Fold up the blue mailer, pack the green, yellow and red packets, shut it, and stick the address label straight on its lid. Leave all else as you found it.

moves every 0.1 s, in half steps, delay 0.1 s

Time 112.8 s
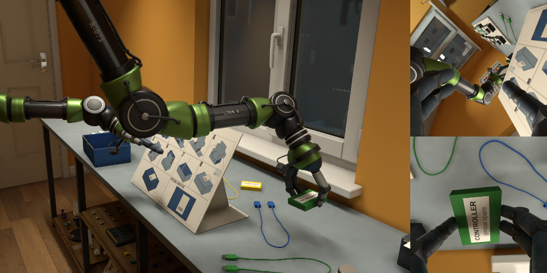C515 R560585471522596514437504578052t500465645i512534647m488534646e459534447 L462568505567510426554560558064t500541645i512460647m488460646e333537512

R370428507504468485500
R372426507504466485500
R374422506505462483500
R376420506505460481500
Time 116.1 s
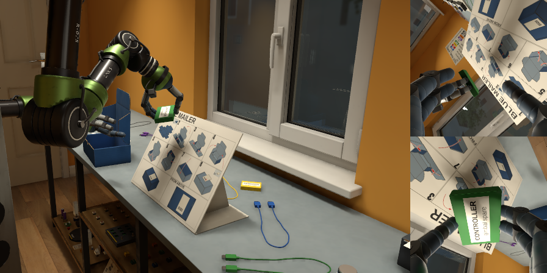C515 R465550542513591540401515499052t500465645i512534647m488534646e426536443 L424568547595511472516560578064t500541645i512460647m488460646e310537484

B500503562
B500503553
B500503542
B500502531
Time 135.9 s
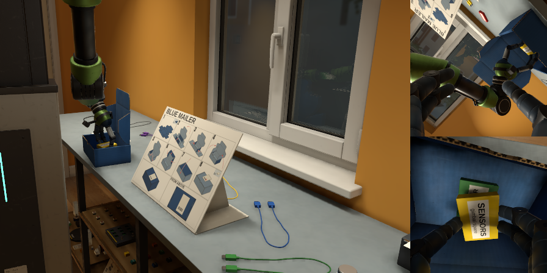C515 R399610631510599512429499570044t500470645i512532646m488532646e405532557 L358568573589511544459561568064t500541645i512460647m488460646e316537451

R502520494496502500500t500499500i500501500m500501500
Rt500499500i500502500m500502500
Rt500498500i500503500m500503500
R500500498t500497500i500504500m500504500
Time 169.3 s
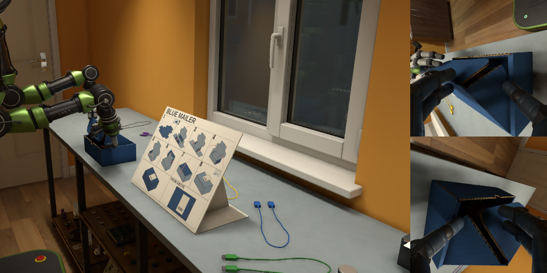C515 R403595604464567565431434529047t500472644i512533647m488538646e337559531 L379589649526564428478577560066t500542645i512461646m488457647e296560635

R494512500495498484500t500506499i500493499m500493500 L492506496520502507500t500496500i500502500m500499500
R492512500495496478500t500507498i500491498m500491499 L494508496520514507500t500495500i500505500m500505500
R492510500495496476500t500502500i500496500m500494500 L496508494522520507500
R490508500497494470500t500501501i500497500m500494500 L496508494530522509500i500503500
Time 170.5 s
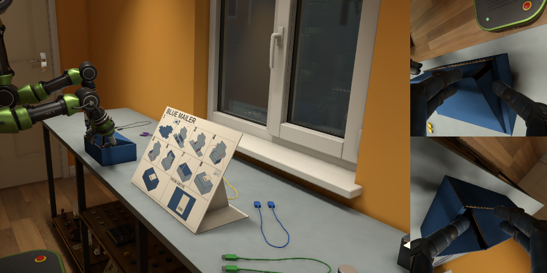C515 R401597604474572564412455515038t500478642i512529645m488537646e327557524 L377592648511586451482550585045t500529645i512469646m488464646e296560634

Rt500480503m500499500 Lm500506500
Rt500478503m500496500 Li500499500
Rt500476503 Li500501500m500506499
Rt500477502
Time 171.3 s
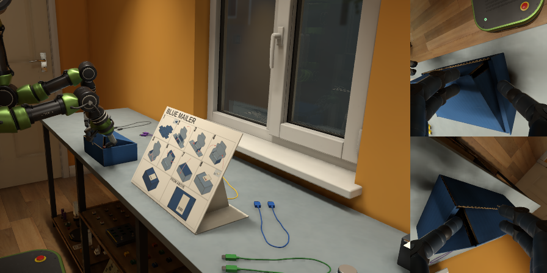C515 R400596604474572564411456514050t500467645i512533647m488534646e327557524 L377592648511587452481550585049t500534645i512467647m488468646e296560634

R504424492t500506499i500497499m500497499 L502502500500498500500m500502500
R520414461500502500500t500509499 L498504498504488500500
R535426425496504496500t500508499 L496508496508476500500t500501500i500500499m500500501
R549444396488512489500t500506499i500497500m500497500 L492512494512466501500
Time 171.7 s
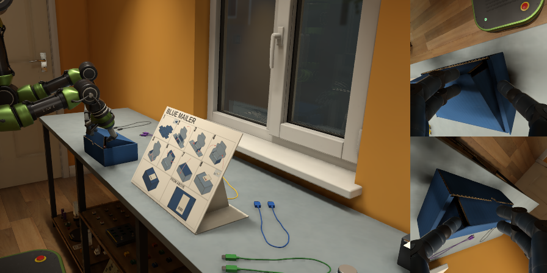C515 R403585599475573564412456515042t500472645i512531646m488531646e327557526 L377593647512587453478549584049t500534645i512466647m488469646e295560634

R553452384479524479500t500506499i500496500m500496500 L492512494514462501500i500499499m500499500
R551454386467536471500t500501501i500498501m500498501 L492512494514460501500t500501500i500499500m500499500
R545454396460544462500t500501501i500496501m500497501 L492514494514460501500t500501500m500498500
R538456408454550458500i500496501m500497501 L492514494514460501500i500499501m500498500
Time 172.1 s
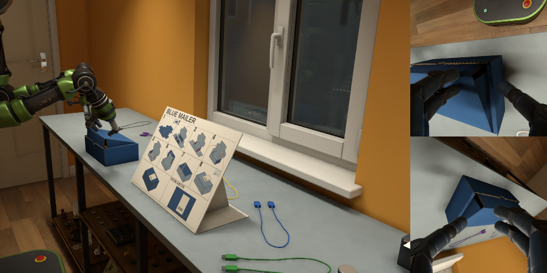C515 R411579584490581558410468530036t500476645i512528646m488528646e323557527 L376594647520590461462543582051t500535645i512465646m488467647e291560632

R534456417452552456500i500495500m500496500 L494516492514462503500i500500501
R533456423452552456500t500501500i500498500m500498500 L492524492516472505500
R533458429456550456500t500514495i500489496m500489497 L492534492514484507500
R526468449467536467500t500501500i500498500m500497500 L494538494514494509500t500499500i500501500m500501500
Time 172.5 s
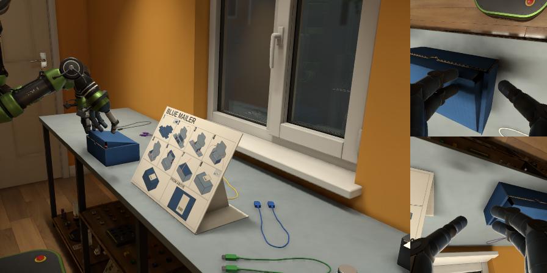C515 R417573570522591534419498558031t500476645i512524647m488525647e321555521 L375597646525593473447537576053t500535645i512465647m488465647e289560632

R515480471481522479500t500507498i500493498m500494498 L496536496514498509500i500502500
Rt500493502i500504501m500503501 L498524496510500506500i500501500
Rt500495502i500503501m500502501 L498506500506502502500t500496500i500504500m500504500
L494468506508506492500t500489500i500512500m500512500
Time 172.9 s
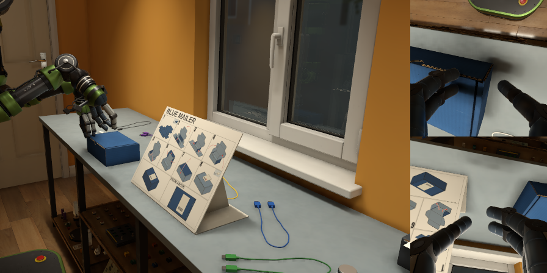C515 R420570565537591521428514568022t500481644i512519645m488520645e322555519 L375602646522595479444530578052t500535645i512466647m488466646e289560632

L487430517515512485500t500492499i500507499m500507499
Rt500499500 L476404537523518485500t500480494i500517496m500516496
L465398559530522489500t500469486i500526491m500525491
L457408578536524496500t500500501i500500501m500500501
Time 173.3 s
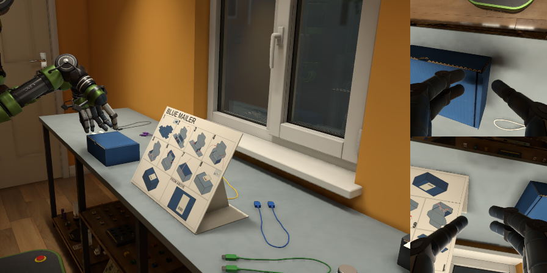C515 R420570565537591520428514568029t500476646i512522647m488522647e322555519 L373592649527595485451527583024t500519643i512478645m488478645e285559632

L450420592540526498500t500495500i500506500m500506500
L446430598544528494500t500517508i500488505m500489505
L443434602548532490500
L443434602553534486500
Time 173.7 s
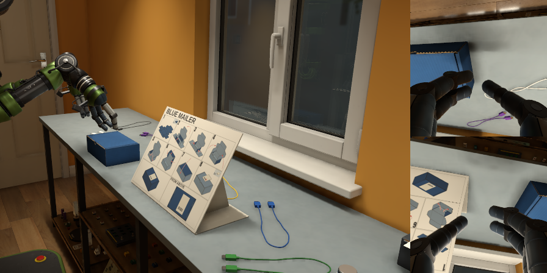C515 R420570565537591520428514568029t500476645i512522647m488522647e322555519 L366580663528596501464509593016t500516643i512483645m488482645e277558629

L446436598551534486500
L459452570538526490500
L476472541
hold
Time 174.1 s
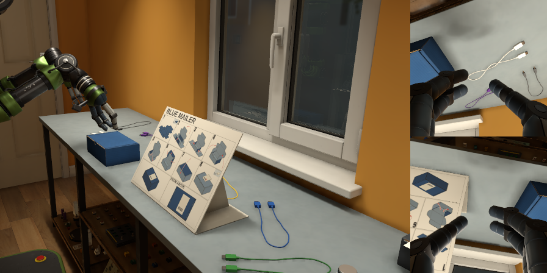C515 R420570565537591520428514568029t500476645i512522647m488522647e322555519 L358570678536591519481487597028t500523645i512478647m488478646e267556624

hold
hold
hold
hold
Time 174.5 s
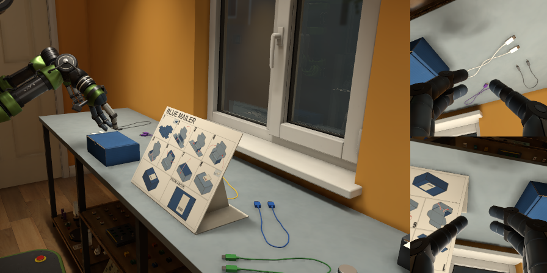C515 R420570565537591520428514568029t500476645i512522647m488522647e322555519 L358570679537591520482486597028t500523645i512478647m488478646e266555623

hold
L498500500
L496500500
hold
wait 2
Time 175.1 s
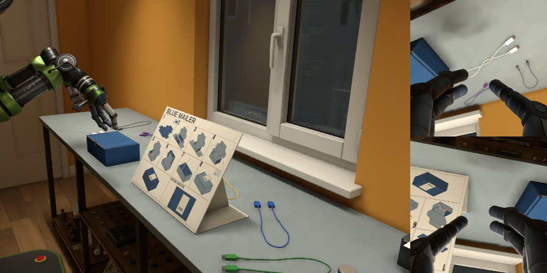C515 R420570565537591520428514568029t500476645i512522647m488522647e322555519 L358570679537591520482486597028t500523645i512478647m488478646e266555623

hold
B500499500
B500495500
B501490500
B501483501
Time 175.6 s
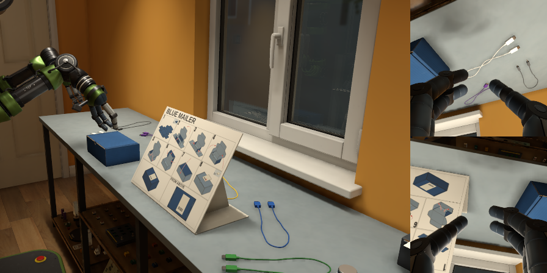C515 R421570564537591520428514568029t500476645i512522647m488522647e323555518 L358570678537591520482486597028t500523645i512478647m488478646e267555621

L502498496 B501477502
B501471502
B502466502
B502461503
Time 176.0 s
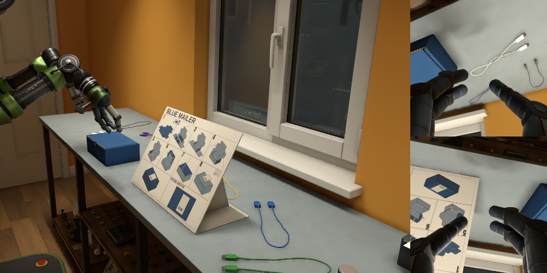C515 R427570554537591521427514567029t500476645i512522647m488522647e329555508 L364570668537591520481486597028t500523645i512478647m488478646e272555612

B502456503
B502452503
B502447504
B503443504
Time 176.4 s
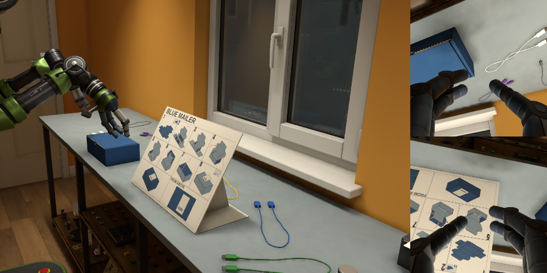C515 R439570537537591521427514566029t500476645i512522647m488522647e340555492 L374570650536591521480486597028t500523645i512478647m488478646e282555595

B503439504
B503435504
B503432505
B504430505
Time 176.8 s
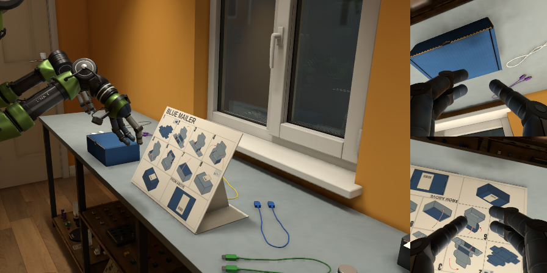C515 R451570518536591521426514566029t500476645i512522647m488522647e355555470 L386570631536591521479486597028t500523645i512478647m488478646e296555572

B504428505
B503426505
B503424506
B504424506
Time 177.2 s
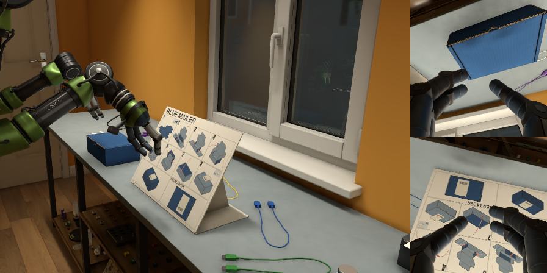C515 R468570495536591522425514564029t500476645i512522647m488522647e372555445 L401570606536591522478486596028t500523645i512478647m488478646e311555546

B504423505
B504423505
B503424505
B504425506
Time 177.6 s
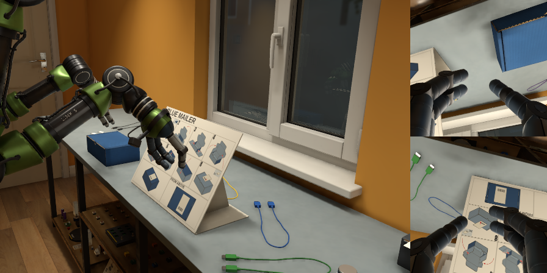C515 R486570470535591523424514563029t500476645i512522647m488522647e391555419 L417570580535591522476486596028t500523645i512478647m488478646e329555519

B503426505
B504428505
B503431505
B503433505
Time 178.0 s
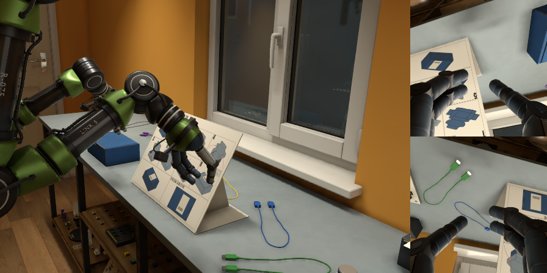C515 R503570447535591523423514562029t500476645i512522647m488522647e409555395 L433570556535591523475485596028t500523645i512478647m488478646e345555494

B503436504
B503440504
B503444504
B502448504
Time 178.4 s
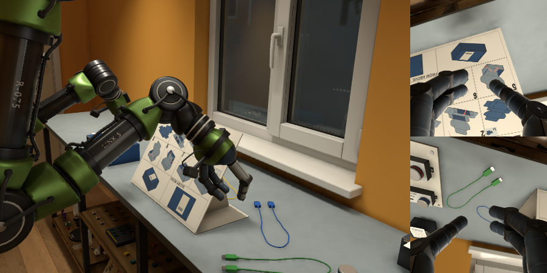C515 R518570428535591524422514561029t500476645i512522647m488522647e424555375 L446570536535591523474485595028t500523645i512478647m488478646e359555473

B502452503
B502457503
B502463503
B502468502
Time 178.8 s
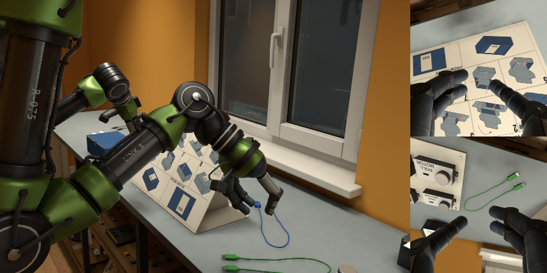C515 R529570415535591524422514560029t500476645i512522647m488522647e435555360 L456570522535591524473485595028t500523645i512478647m488478646e370555458

B501473502
B501479502
B500485501
B500491500
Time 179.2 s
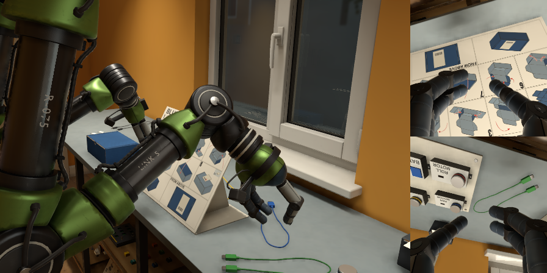C515 R534570408534591524421514560029t500476645i512522647m488522647e441555353 L461570515534591524472485595028t500523645i512478647m488478646e375555451

hold
hold
R503500505502502500500t500501500i500499500m500499500
R535510509517516510500t500503499i500498499m500498499
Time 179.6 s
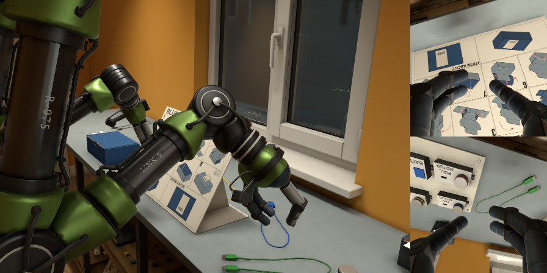C515 R535570407535591524421514560029t500476645i512522647m488522647e442555352 L461570515535591524472486595028t500523645i512478647m488478646e375555450

R573520513536534519500t500507498i500494499m500495499
R605528517551548527500t500502500i500498500m500498500
R618530519556554532500t500499501i500501501m500501501
R622530522558556533500m500502501
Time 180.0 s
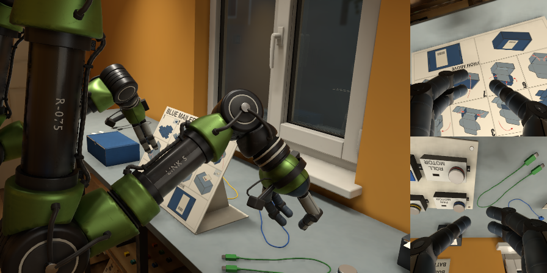C515 R547574410530588537435490575023t500480645i512519646m488520646e451559364 L461570515535591524472486595028t500523645i512478647m488478646e375555450

R620530521558556535500i500502500
R620530521558556533500
R620530519558556533500
R620532519558558533500
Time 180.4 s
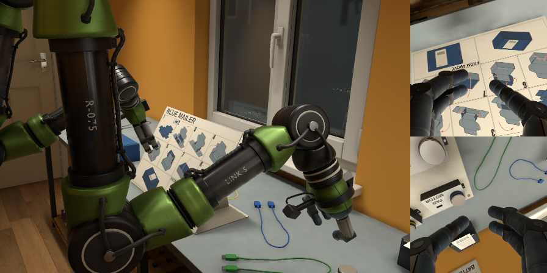C515 R566579415528579555464455582026t500478646i512521646m488521647e469560373 L461570515535591524472486595028t500523645i512478647m488478646e375555450

R618532521558558535500
R618532521560558535500
R616532521560556533500
R616532521558556533500
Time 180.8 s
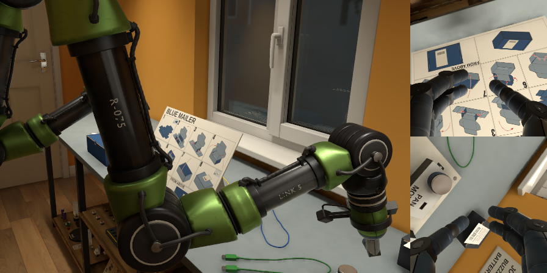C515 R585584419533565569499427569026t500478646i512521646m488521647e485557376 L461570515535591524472486595028t500523645i512478647m488478646e375555450

R616532523558556533500
R616532525558558533500
R610530522556556532500
R581522516541540524500
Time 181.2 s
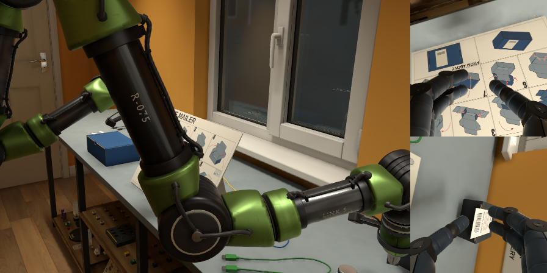C515 R606589423547547575534412535026t500478646i512521646m488521647e499553376 L461570515535591524472486595028t500523645i512478647m488478646e375555450

R545512509524524514500
hold
hold
hold
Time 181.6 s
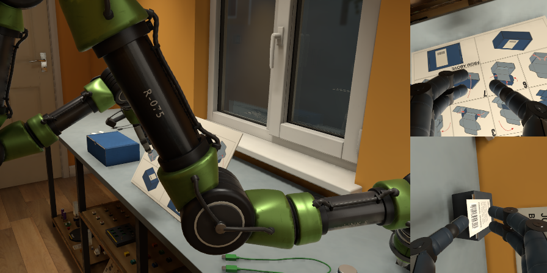C515 R610590424550544575539412526026t500478646i512521646m488521647e503551376 L461570515534591524472486595028t500523645i512478647m488478646e375555450

hold
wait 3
R496498501
hold
R498498502
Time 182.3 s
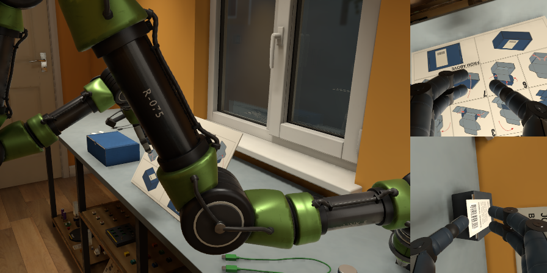C515 R610590424550544575539412526026t500478646i512521646m488521647e503551376 L461570515534591524472486595028t500523645i512478647m488478646e375555450

hold
hold
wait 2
R511526506t500502500i500499500m500498500
R526552514t500506498i500496499m500495499
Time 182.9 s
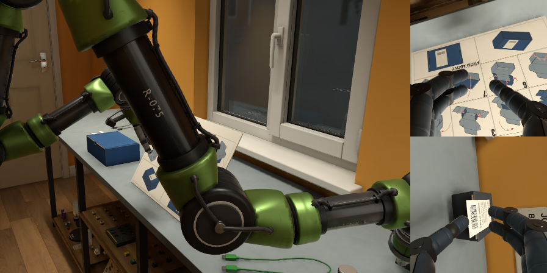C515 R610591424550544575539412526025t500478646i512521646m488521647e503551376 L461570515534591524472486595028t500523645i512478647m488478646e375555450

R543570524t500502500i500499500m500498500
R552566530t500505498i500496499m500496499
R550544529t500499500i500501500m500500501
R541522526t500503499i500498499m500497499
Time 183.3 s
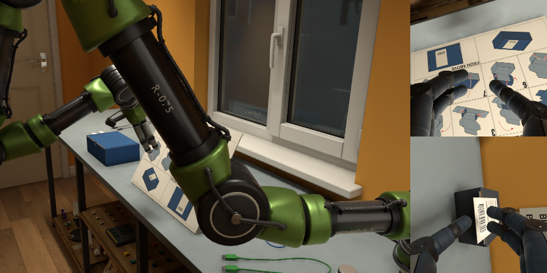C515 R617600428550544575539412526018t500483644i512518646m488517646e513545379 L461570515534591524472486595028t500523645i512478647m488478646e375555450

R524504518t500500501i500498501m500498500
R511496510t500502501i500497501m500497500
Ri500497501
Rt500500501i500499500m500499500
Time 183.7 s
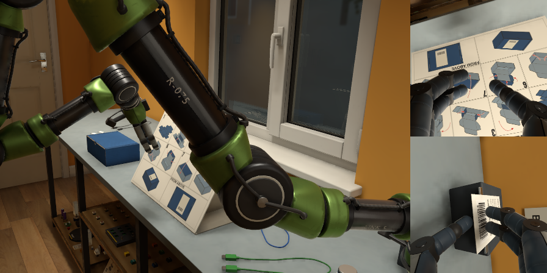C515 R621602431550544575539412526015t500484645i512517647m488515646e517543380 L461570515534591524472486595028t500523645i512478647m488478646e375555450

Rt500505499i500496499m500496499
Rt500501500i500499500m500499500
Rt500505498i500496499m500496499
Rt500504501i500496501m500496501
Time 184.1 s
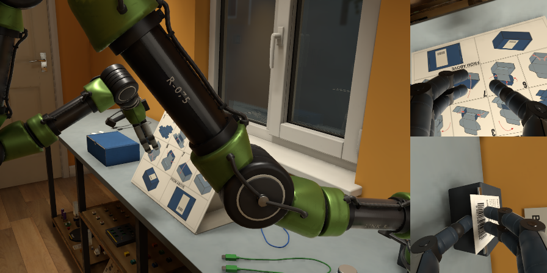C515 R621602431550544575539412526010t500486645i512514646m488513646e517543380 L461570515534591524472486595028t500523645i512478647m488478646e375555450

R498498500
Ri500496500m500496500
Rt500505500i500494500m500499500
Rt500501500i500494500
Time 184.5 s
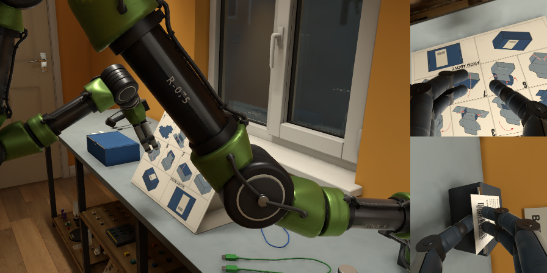C515 R621602431550544575539412526003t500490646i512510647m488510647e517543380 L461570515534591524472486595028t500523645i512478647m488478646e375555450

Ri500495500
Rt500504498i500498498m500495498
Rt500509496i500497497m500492497
R498498500500498500500t500512494i500495496m500490496
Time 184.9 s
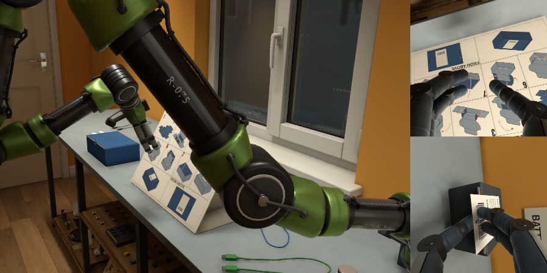C515 R621602431550544575539412526000t500491646i512506647m488510647e517542380 L461570515534591524472486595028t500523645i512478647m488478646e375555450

hold
Rt500509496i500493497m500489496
hold
hold
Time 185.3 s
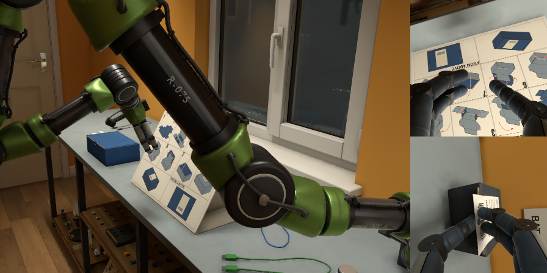C515 R621602431550544575539412526000t500493645i512507646m488510647e517542380 L461570515535591524472486595028t500523645i512478647m488478646e375555450

R498490500505500493500
R496478499510500483500
R496458497521500469500
R492438497528500458500m500491496
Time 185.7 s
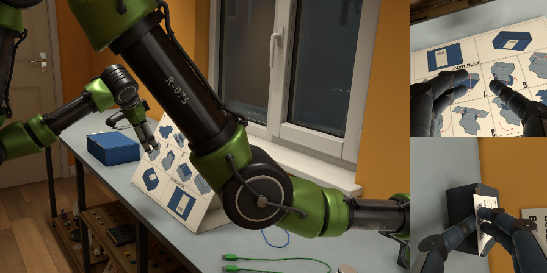C515 R621600431551539576535409523000t500494645i512507646m488507646e514544379 L461570515534591524472486595028t500523645i512478647m488478646e375555450

R480412499531498456500
R462398501528494460500
R430406508521486469500
R399430516515480480500
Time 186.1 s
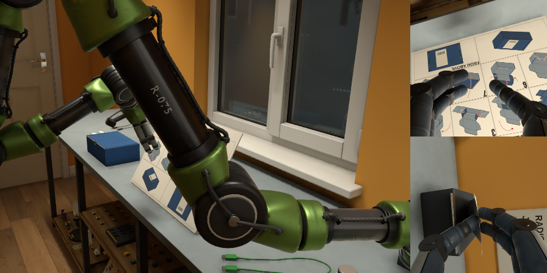C515 R618587431556516581514401510000t500494644i512507646m488507646e503551376 L461570514535591524472486595028t500523645i512478647m488478646e375555450

R374456520510474489500
R361472523505472495500
R357480522502470498500
R357484522502470498500
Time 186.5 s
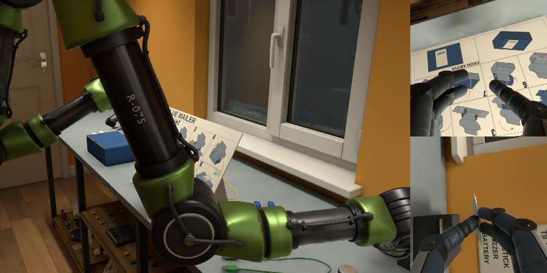C515 R600580434546509588507400506000t500494644i512507646m488507646e488556374 L461570515534591524472486595028t500523645i512478647m488478646e375555450

R357486522502470500500
R357486522502470500500
R357486522500470500500
R357486522500470498500
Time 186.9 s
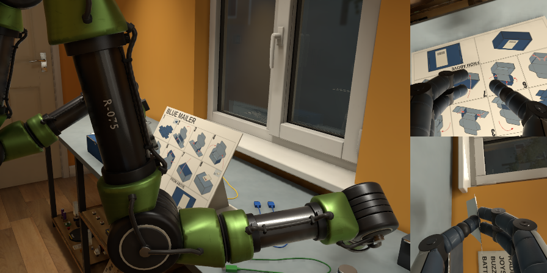C515 R575578438531509595506400507000t500494644i512507646m488507646e474559373 L461570515534591524472486595028t500523645i512478647m488478646e375555450

R357486524500470498500
R357486524502470500500
R359486522502470500500
R359486522502470500500
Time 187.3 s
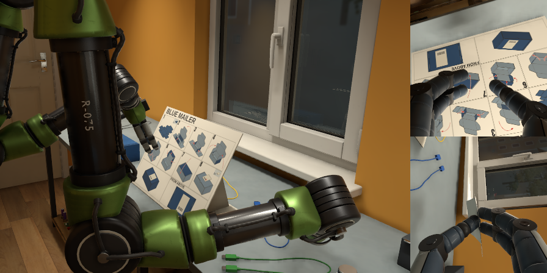C515 R555576441518509598505400508000t500494644i512507646m488507646e460560371 L461570515534591524472486595028t500523645i512478647m488478646e375555450

R359486522500470500500
R357486522500470500500
R357486522500470500500
R357486522502470500500
